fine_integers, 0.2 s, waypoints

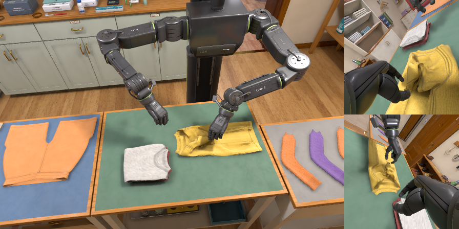R 469 -306 927, 0 0 -100, 71 71 0, 10, tips 12 24 105, 13 55 105, 6 36 63, -8 34 56, -18 33 50. L 527 -84 854, 8 -7 -99, -74 67 -10, 14, tips 12 -21 104, 13 -58 105, 6 -36 63, -9 -33 55, -18 -33 50. Base. Camera 1080 -286 1695, -64 3 -77, 9 99 -4
46938,-30592,92673,11990,29030,42,972,1245,2363,10462,1262,5543,10541,551,3648,6254,-821,3400,5553,-1818,3288,4960,52691,-8420,85432,-12547,28299,-1463,1385,1236,-2061,10422,1275,-5794,10513,565,-3617,6253,-855,-3348,5540,-1783,-3327,4953,0,0,0

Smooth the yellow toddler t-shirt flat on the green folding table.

46946,-30606,92669,11993,29030,44,968,1241,2369,10462,1254,5512,10534,566,3656,6189,-825,3414,5528,-1804,3288,4963,52992,-10253,87553,-12098,28625,-1187,2090,1243,-1582,10418,1273,-6273,10511,561,-3622,6268,-860,-3340,5539,-1758,-3330,4958,-1,-14,-2
